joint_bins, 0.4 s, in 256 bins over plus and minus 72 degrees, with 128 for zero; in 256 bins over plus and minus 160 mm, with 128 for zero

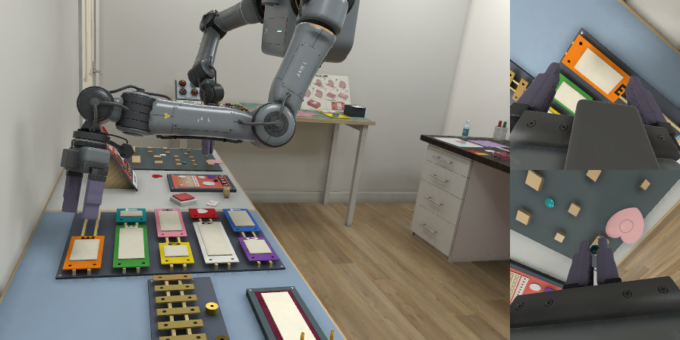R joints 64 69 -121 129 -46 -39 2, 199 -304 881, 0 0 -100, -72 -69 0, 12. L joints 19 16 -6 80 1 -91 26, 566 389 926, 13 30 -95, 45 -87 -21, 94. Torso joints 636. Base. Camera 475 1272 1276, -27 -92 -27, -96 25 10

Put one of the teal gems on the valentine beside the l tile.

127 84 131 125 104 123 132 22 128 128 128 128 128 128 128 255 129 128 128 128
